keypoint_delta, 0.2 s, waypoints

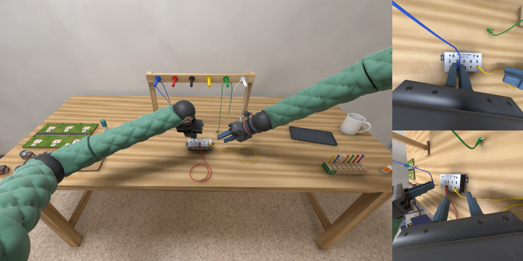R 127 564 646, -70 67 24, 71 64 29, 40. L -12 560 662, 16 90 40, 97 -8 -21, 7. Camera 645, 0 62 78, 100 0 0

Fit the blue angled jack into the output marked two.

R500500500 L526498517455516476467512463
